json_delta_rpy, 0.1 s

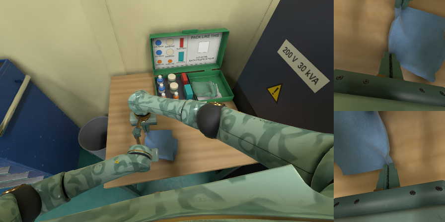R 450 16 28, -6 0 -100, 13 99 -1, 2. L 333 32 29, 38 -5 -93, -13 -99 0, 3. Base. Head -11 56. Camera 105 -14 687, 55 -11 -83, -20 -98 0

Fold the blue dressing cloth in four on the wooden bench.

{"right": {"position": {"x": -0.5, "y": 0.0, "z": 0.6}, "grip": 0.07}, "left": {"position": {"x": 0.2, "y": 0.0, "z": -0.5}, "grip": 0.12}}
